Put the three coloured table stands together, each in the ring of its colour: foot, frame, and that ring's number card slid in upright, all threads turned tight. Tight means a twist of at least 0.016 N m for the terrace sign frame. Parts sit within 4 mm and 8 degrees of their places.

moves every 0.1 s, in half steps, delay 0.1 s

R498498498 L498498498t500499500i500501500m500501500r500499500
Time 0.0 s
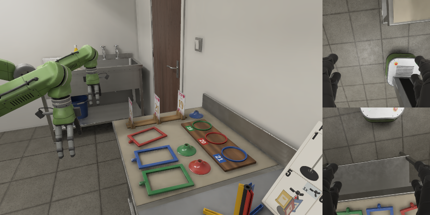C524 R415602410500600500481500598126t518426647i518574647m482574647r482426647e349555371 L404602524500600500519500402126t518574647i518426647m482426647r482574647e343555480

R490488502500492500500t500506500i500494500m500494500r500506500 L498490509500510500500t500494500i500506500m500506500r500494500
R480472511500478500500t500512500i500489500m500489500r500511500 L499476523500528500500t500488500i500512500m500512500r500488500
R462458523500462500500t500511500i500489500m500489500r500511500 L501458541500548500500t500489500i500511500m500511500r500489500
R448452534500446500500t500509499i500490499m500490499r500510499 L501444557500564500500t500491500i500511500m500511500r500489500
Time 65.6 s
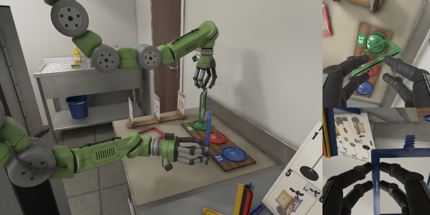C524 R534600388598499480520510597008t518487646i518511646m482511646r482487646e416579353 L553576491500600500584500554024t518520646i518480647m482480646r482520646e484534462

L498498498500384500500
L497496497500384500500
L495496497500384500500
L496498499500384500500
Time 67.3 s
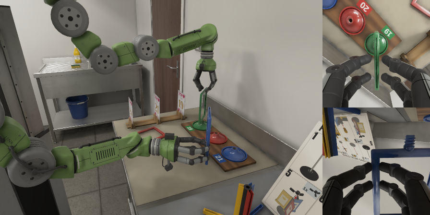C524 R534600388598499480520510597008t518487646i518511646m482511646r482487646e416579353 L553579491500600499412500547017t518516646i518484647m482484646r482517646e482525461

L498508498502502500500t500496500i500505500m500505500r500495500
L497500497502504500500t500496500i500506500m500505500r500495500
L497498497500506500500t500496501i500501500m500505500r500500501
L496498499500510500500t501500500i500503499m500502499r500498499
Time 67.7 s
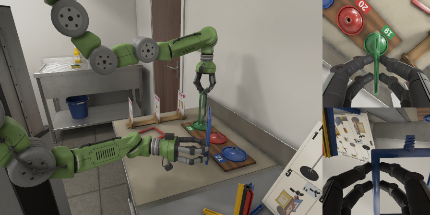C524 R534600388598499480520510597008t518487646i518511646m482511646r482487646e416579353 L553582491500600500413500549007t518512647i518489647m482489647r482512647e482526461

L496500499500520500500t500492496i500515493m500513494r500486494
L498500498500532500500t500484491i500527486m500523487r500474486e502514502
Re505496503 L498498498500552500500t500479488i500532480m500530482r500468481
L497498497500572498500i500531481
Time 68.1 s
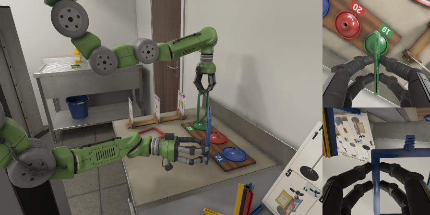C524 R534600388598499480520510597008t518487646i518511646m482511646r482487646e416579353 L553582491500600500423500564004t518510646i518491646m482491646r482510646e482528461

L498498498500590498500m500529483r500470482
L496502499500604500500
Re502502502 L496500499500610500500e507526503
L497502497500612500500
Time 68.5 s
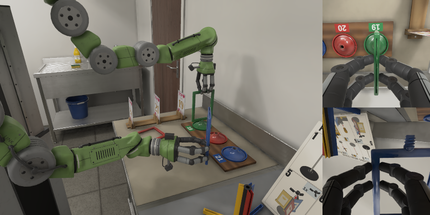C524 R534600388598499480520510597008t518487646i518511646m482511646r482487646e416578353 L553582491500600500472500596003t518510645i518491646m482491646r482510646e482531461

L498502498500612500500
L496504499500612500500
L496504499500612500500
L496504499500610500500
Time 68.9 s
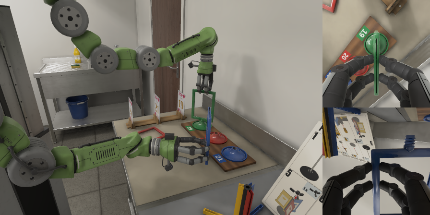C524 R534600388598499480520510597008t518487646i518511646m482511646r482487646e416579353 L553582491500600500561500580003t519509645i518491646m482491646r482510646e483535462

L496504499500594500500
L498506498500572500500
L498506498500542500500
hold
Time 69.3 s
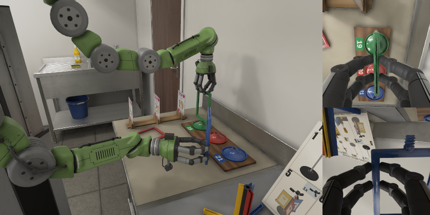C524 R534600388598499480520510597008t518487646i518511646m482511646r482487646e416579353 L553582491500600500596500529003t519509645i518490646m482492645r482510646e484538462

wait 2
L496504499t500490496i500517492m500515493r500484493
L496502501t500499500i500501500m500501500r500499500
L498500500t500501500i500499500m500499500r500501500
L498500498t500501500i500499500m500499500r500501500
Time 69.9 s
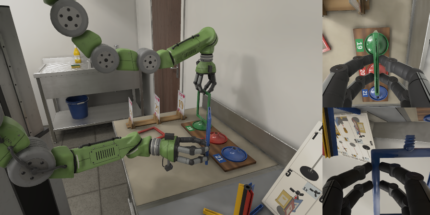C524 R534600388598499480520510597008t518487646i518511646m482511646r482487646e416579353 L553582491500600500596500527006t519510646i518489647m482490646r482512646e484538462

L495496497t500502499i500499499m500499499r500501499
L495488497t500502500i500498500m500498500r500502500
L496472499t500508500i500493500m500492500r500506500
L493458504t500507501
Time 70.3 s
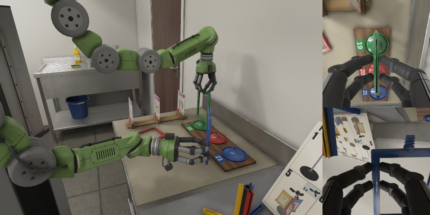C524 R534600388598499480520510597008t518487646i518511646m482511646r482487646e416579353 L553582491500600500596500527010t519512645i518487646m482489646r482514646e484537462

L474460528
Re502502502 L453474556500498500500m500497501e477482526
L439490575500496500500e468490532
Rt500521489r500529485 L432504583500496500500e467504534
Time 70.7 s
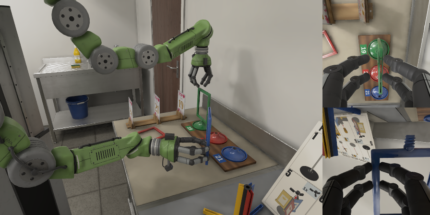C524 R534600388598499480520510597008t518487646i518511646m482511646r482487646e416579353 L548575497500600500596500527023t519519646i518481647m482482646r482519646e481533465

L430518583500496500500
L434530580
L442544570
L451552558
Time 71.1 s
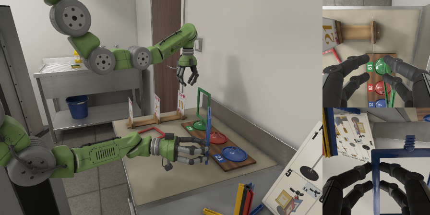C524 R534600388598499480520510597008t518488646i518511646m482511646r482487646e416578353 L533580517500600499595500530023t519519646i518481647m482481647r482519646e473536472

L464548541502498500500
L475534526
L484518512
hold
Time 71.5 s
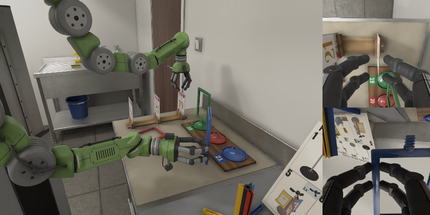C524 R534600388598499480520510597008t518488646i518511646m482511646r482487646e416578353 L526589526500600500595500531023t519519646i518481647m482481647r482519646e469543476

hold
hold
hold
L504506499500502500500t500498500i500503500m500503500r500498500
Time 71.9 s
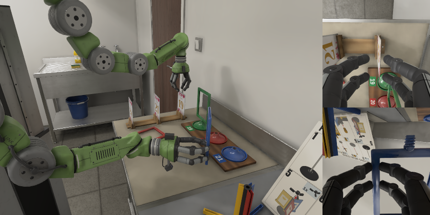C524 R534600388598499480520510597008t518488646i518511646m482511646r482487646e416578353 L526589526500600500595500531023t519519646i518481647m482481647r482519646e469543476

R498498498 L510514498t500496500i500505500m500506500r500496500
L508524498i500505500r500496500
L503528497500500500500t500496501i500505500m500506500r500496501
L500522498t500496501i500505500m500506500r500496501
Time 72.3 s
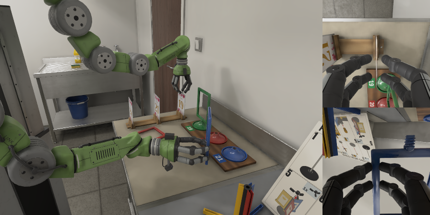C524 R534600388598499480520510597008t518488646i518511646m482511646r482487646e416578353 L528594526500600500595500530015t519515646i518485647m482486647r482516646e470544477

L498514498t500495500i500505500m500506500r500495500
Lt500494500i500506500m500506500r500494500
Lt500494500i500506500m500506500r500494500
Lt500494500i500506500r500494500
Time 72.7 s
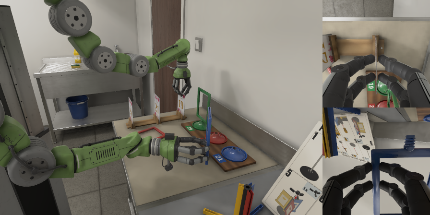C524 R534600388598499480520510597008t518488646i518511646m482511646r482487646e416578353 L528597526500600500595500530002t519509647i518491647m482493647r482510647e470545477

Lt500495498i500507497m500507497r500493497
Lt500487492i500519489m500520488r500480489
Lt500479487i500530480m500531479r500470480
L498494498t500477486i500532478m500533477r500467478
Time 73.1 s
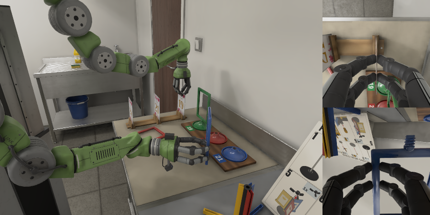C524 R534600388598499480520510597008t518488646i518511646m482511646r482487646e416578353 L528597526500600500595500530000t519506646i518495646m482495646r482507646e470545477

L497486497r500468479
L497466497
L498446492
L506424470498500500500
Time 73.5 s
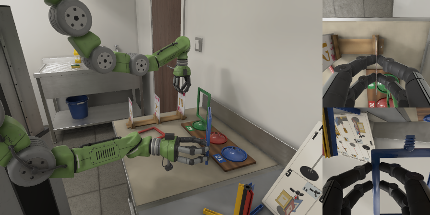C524 R534600388598499480520510597008t518488646i518511646m482511646r482487646e416578353 L528592526500600500595500530000t519505646i518495646m482496646r482506646e470544477

L514412444496498499500
L519406430
Re502502502 L520404426496498499500e506418470
Re502504502 L522404423494498499500e503400469
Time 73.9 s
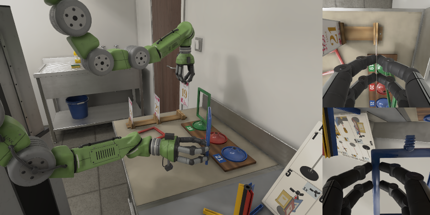C524 R534600388598499480520510597008t518488646i518511646m482511646r482487646e416578353 L532574515501600498595500531000t519505646i518495646m482496646r482506646e471536473

L519406422494498499500
L519406422494500499500
L522408425494500499500
L537414436494498499500e529436483
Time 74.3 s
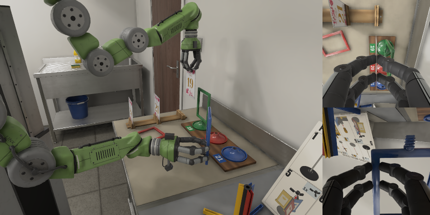C524 R534600388598499480520510597008t518488646i518511646m482511646r482487646e416579353 L537554498502600495595500531000t519505646i518495646m482496646r482506646e472517465

Re502500502 L550428450e546448494
L557458479e553468507
L552488503
L530500508
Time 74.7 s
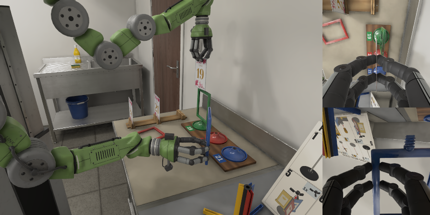C524 R534600388598499480520510597008t518488646i518511646m482511646r482487646e416579353 L548542491501600493595501532000t519505646i518495646m482496646r482506646e480506464

hold
hold
L493496497
L495498497500500498500
